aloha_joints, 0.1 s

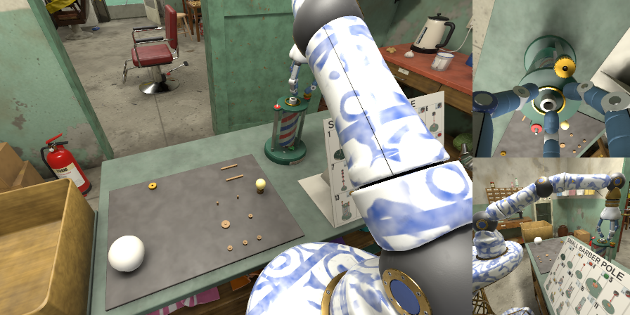R joints 19 60 -49 47 41 85 146, 557 -366 249, 0 0 -100, -95 31 0, 32, tips 0 -24 146, 21 12 146, -21 12 147. Torso joints 592. Base. Camera 103 212 589, 61 -44 -66, -59 -81 -1
[0.328, 1.048, -0.847, 0.820, 0.712, 1.492, 2.543, 0.23, 0.000, -0.024, 0.146, 0.021, 0.012, 0.146, -0.021, 0.012, 0.147, 0.592, 0.000, 0.000, 0.000]

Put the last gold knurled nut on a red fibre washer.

[0.330, 1.050, -0.846, 0.817, 0.713, 1.494, 2.543, 0.23, 0.000, -0.024, 0.146, 0.021, 0.011, 0.146, -0.021, 0.013, 0.146, 0.592, 0.000, 0.000, 0.000]
